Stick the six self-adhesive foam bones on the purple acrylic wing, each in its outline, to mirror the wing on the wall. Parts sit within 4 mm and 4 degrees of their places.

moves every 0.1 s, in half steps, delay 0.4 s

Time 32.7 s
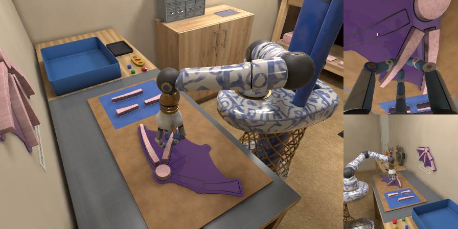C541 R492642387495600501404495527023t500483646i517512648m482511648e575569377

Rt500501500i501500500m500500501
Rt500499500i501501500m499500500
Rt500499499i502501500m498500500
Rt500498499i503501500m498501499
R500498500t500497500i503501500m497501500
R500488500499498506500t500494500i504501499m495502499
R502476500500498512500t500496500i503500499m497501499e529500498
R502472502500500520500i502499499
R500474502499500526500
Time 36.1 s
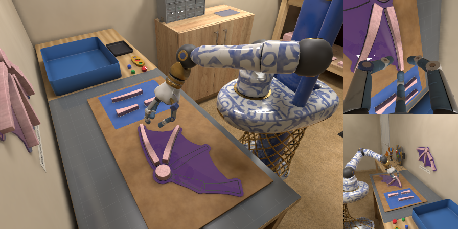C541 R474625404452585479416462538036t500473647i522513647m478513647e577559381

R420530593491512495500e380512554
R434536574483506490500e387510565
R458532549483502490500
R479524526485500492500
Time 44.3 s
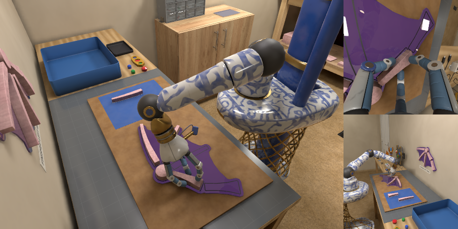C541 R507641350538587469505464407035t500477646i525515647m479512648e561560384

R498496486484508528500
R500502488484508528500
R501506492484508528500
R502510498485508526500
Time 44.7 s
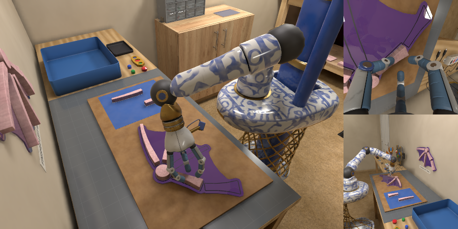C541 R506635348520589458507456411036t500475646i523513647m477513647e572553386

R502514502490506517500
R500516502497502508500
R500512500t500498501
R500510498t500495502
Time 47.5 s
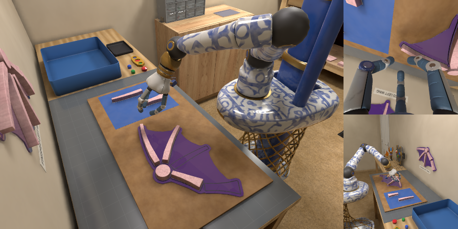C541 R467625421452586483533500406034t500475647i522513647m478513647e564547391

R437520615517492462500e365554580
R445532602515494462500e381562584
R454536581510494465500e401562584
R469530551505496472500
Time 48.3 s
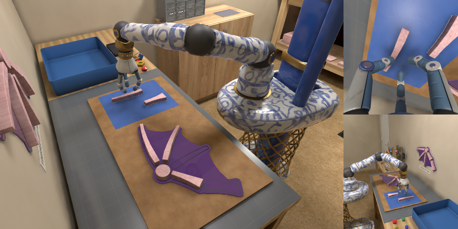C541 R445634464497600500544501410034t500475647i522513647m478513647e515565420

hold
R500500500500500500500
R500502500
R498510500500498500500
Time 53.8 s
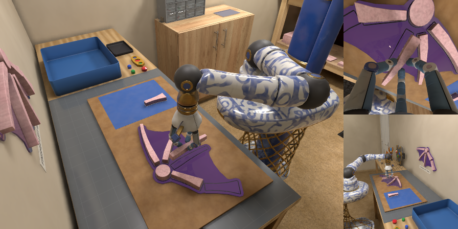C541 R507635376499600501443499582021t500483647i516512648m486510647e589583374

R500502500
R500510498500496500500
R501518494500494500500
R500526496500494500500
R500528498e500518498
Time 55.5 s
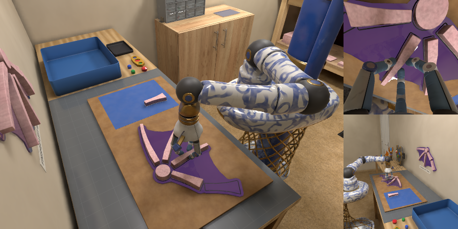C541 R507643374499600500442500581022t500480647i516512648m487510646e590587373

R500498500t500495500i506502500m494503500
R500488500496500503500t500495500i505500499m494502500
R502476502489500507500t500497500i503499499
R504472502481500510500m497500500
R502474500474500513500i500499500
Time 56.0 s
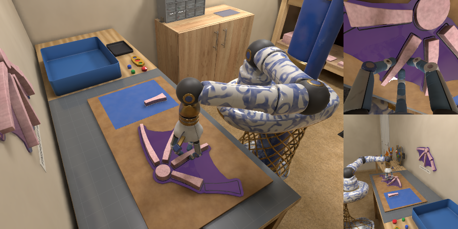C541 R507643374499600500442499581028t500478646i519514648m483512646e590587373

R503480494472500515500
R505486489472500515500e532492506
R505492489472500515500e530498506
R505498491472500517500e532500506
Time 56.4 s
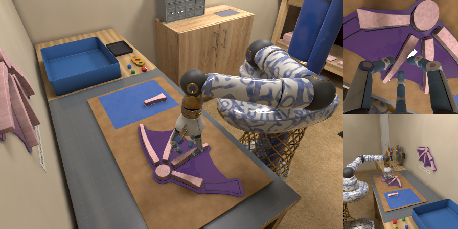C541 R508638374492599487441506581034t500475647i522513647m479513646e594583374

R506504497472500517500e530500506
R504508500474500515500
R502512502483500508500
R500516502494500503500
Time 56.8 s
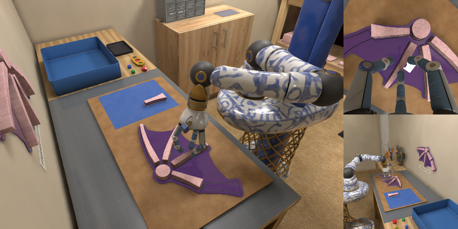C541 R508636371481592466440516578034t500475646i522513647m478513646e600582376

hold
Rm498501502
hold
Rm496502503
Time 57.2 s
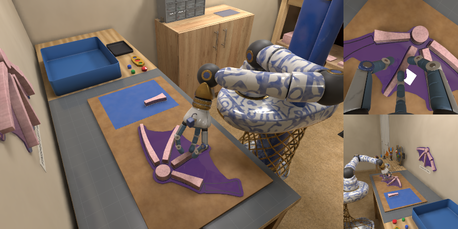C541 R509638371475586455439522576033t500475646i522513647m480512645e603582376

Rt500498500i502501500m493504503
R500496498m492505503
R500484498t500498500m491505503
R498468502502500500500m491505503e500490502
R497454510504500502500m496502501e502488502
R488452529507498509500m502499499e498486502
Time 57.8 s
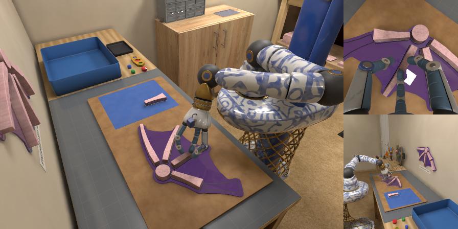C541 R509638371475586455439522576033t500474647i523513647m481511645e603582376

R479456554510496513500e486490498
R465470584516494518500e471500492
R457484605521494523500m502499499e455510490
R451494619527492524500e443514489
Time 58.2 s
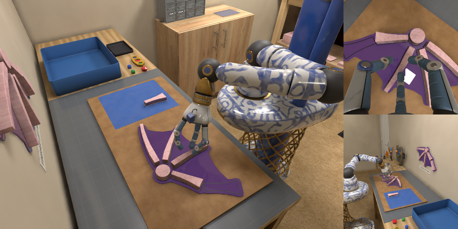C541 R508630373473586457438519576041t500473647i524514647m473516648e603579377

R450500623530492522500e431512491
R448502625528492518500e416508494
R448500625527490513500e399504500
R448500627525490509500e386496510
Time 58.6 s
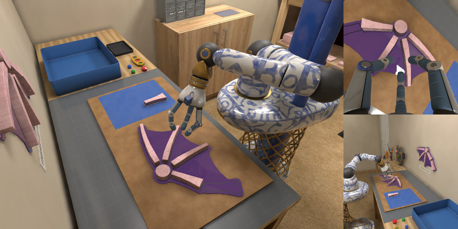C541 R500625392462586466433500574039t500473647i524514647m476514647e594580375

R448504627521488507500e376488521
R450512627514486504500e362482537
R450522623508486503500e356482557
R456532607500486502500e367484566
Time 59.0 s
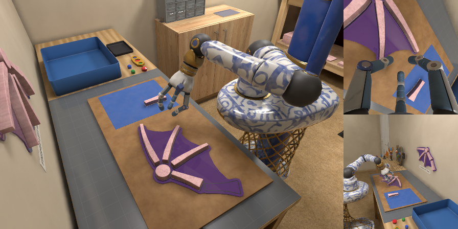C541 R490625419454587480429478567039t500473647i524514647m476514647e573580375

R465536586494486501500e384488570
R479530556492490501500
R490522529492494499500
R497510510496498500500
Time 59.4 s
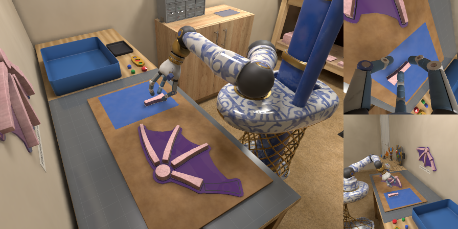C541 R479628446454587482423471557039t500473647i524514647m476514647e543576386

hold
hold
hold
R504512502
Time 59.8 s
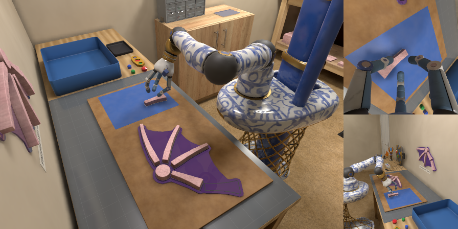C541 R475634456456586474419475553039t500473647i524514647m476514647e531575396

R506524503
R504530502
R502530500
R500526500e496520498
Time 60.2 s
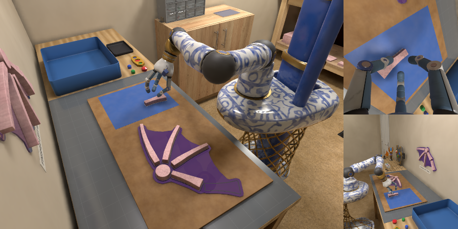C541 R475634456455586474419474553039t500473647i524514647m476514647e531575395

R500518500
R500508500
hold
hold
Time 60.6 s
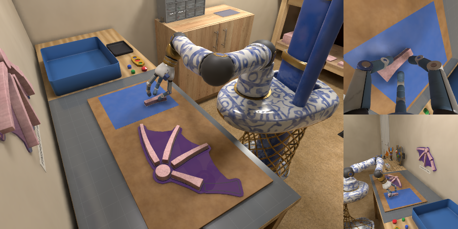C541 R476641456456586474419474553039t500473647i524514647m476514647e530578395

R500500500t500505501m503498501
hold
Rt500505500m503498500
Rt500506499m505497500
Rt500508498m505497499
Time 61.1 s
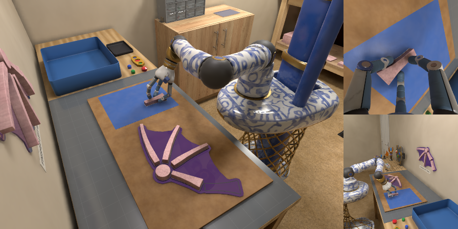C541 R476643456456586474419474553039t500473647i524514647m476514647e529579395

Rt500508498m505497499
Rt500508498m506495498
hold
Rm505492497
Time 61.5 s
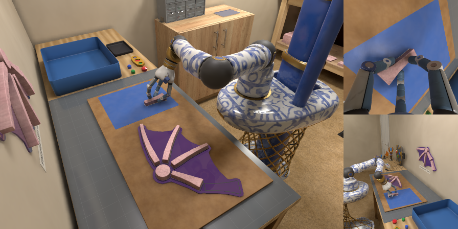C541 R476643456456586474419474553032t500479647i524514647m480512648e529579395

Rt500503497m504491497
Rt500501497
hold
R500498500
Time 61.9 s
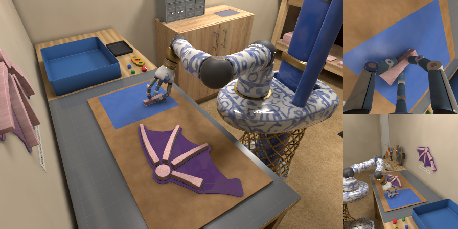C541 R476643456456586474419474553030t500483647i524514647m481514648e529579395

R500490500
R500480500
R500468500
R502460496
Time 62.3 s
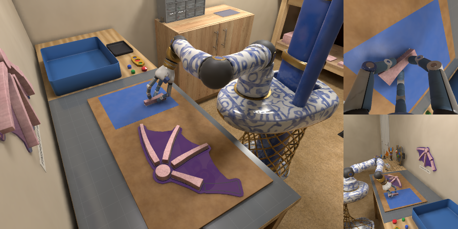C541 R476643456456586474419474553031t500480646i524514647m480511648e529579395

R511460479500502500500e529484479
R524466457500506500500e553494460
R540478424500510500500e595504435
R553490398500514500500e637516420
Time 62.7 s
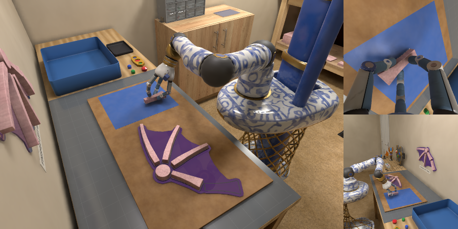C541 R476637456456586474420474554031t500480646i524514647m480511648e531575395

R561496381500516500500e671532419
R566498373500518498500e691542437
R569500370498518498500e700546463
R569500368498518500500e699552491
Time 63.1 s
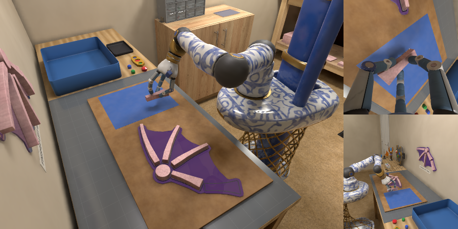C541 R482631444454586477423474558031t500480646i524514647m480511648e551576382

R569500370498518500500e688554513
R569500370500518500500e665554533
R567500367500518500500e636550541
R567500367498518500500e605540545
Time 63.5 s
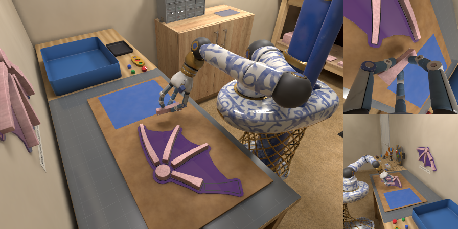C541 R496631417452586484431474568031t500480646i524514647m480510648e593586374

R569500370498518498500e570558537
R567500369498518498500e531598526
R567504369498518500500e500600516
R564508375498518498500e495558509
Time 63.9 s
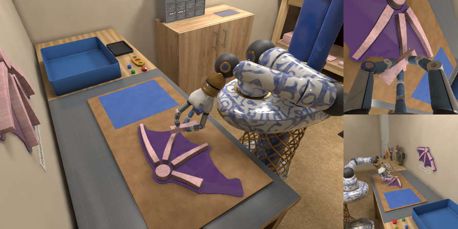C541 R510631389449586491441473576031t500480646i524514647m480510648e623597382

R556514394498514498500e498522504
R545518413498512498500e496506500
R529516443
R512514471496504498500
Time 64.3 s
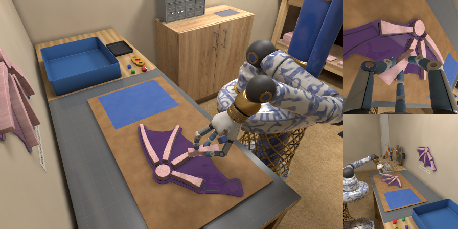C541 R524631361448585499453472584031t500480646i524514647m480510648e627614387

R501508490
hold
hold
hold
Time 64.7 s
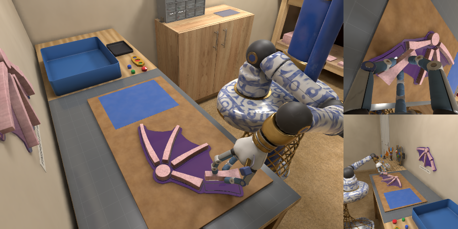C541 R533635345448585502459473587031t500480646i524514647m480510648e626615387

hold
R498504498508500499500
R499512496514502500500e493490493
R499520496510502499500e499488496
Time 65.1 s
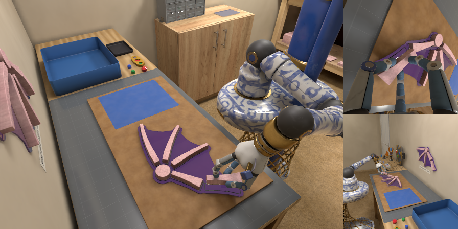C541 R533635344449586502460474588031t500480646i524514647m480510648e626615387

R500524500504500500500e504494500
R500522502
R500518500
R500512500
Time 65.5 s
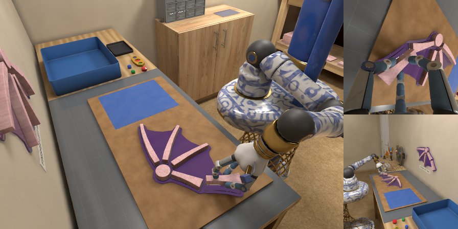C541 R533637344449586507460469586031t500480646i524514647m480510648e625614386

R500508500
hold
hold
hold
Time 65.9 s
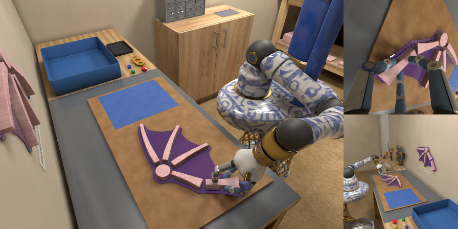C541 R533642344449585508460468586031t500480646i524514647m480510648e626615386

Rt500501501m502500500
Rt500501500m501500500
Rt500499500i501501500m499500500
Rt500498499i502501500m498500500
Rt500497500i503502500m497500500
R500498502i502501500m497501500
R500486502494498497500t500498500i501500500e498502500
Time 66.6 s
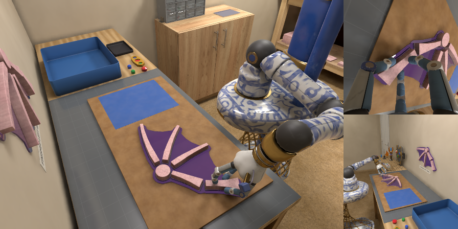C541 R533642344449585508460468586033t500478646i524514647m480512648e626615387

R500474502487496492500i498499500e500492498
R500472502477494489500t500499500m498502499e500484496
R498474498469492486500t500498500i498499500m499501499e502480496
R499478492468492484500e502478496
R498486488466492484500t500498501e499472494
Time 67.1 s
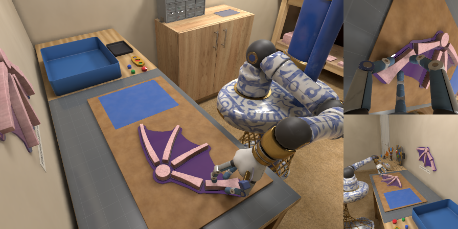C541 R533640344451587503458473587038t500475646i526515647m477512648e626614386

R498494486466492486500e500476496
R498498488466492486500e499480496
R497502494466492486500e499474496
R496508500468492486500
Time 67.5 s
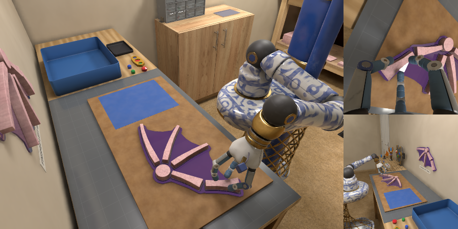C541 R533636342461590480452498587039t500473646i524514647m476513647e626610386

R498514502481494492500
R500516502
R500512500m500501500
hold
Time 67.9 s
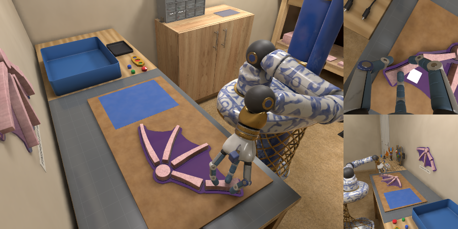C541 R533636339473585456448525581039t500473647i524514647m476513647e627605385

R498506498m496503502
hold
R500502500t500497500i502501500m492505503
R500490500t500492500i507504500m485509503
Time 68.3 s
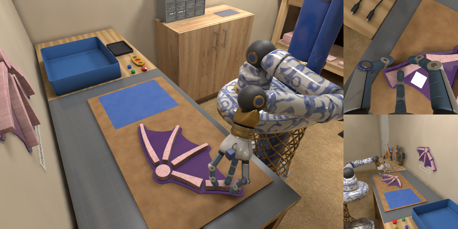C541 R533638340474585453447528580036t500473647i524514647m480511644e627605385

R500474500t500487500i511506500m478514503
R500450502t500484500i514508500m472517501
R503430506t500483500i516509500m478513499e497458496
R511416524498500498500t500482500i516509500m487507499e500452498
R517410540499500494500t500482499i516509499m491504499
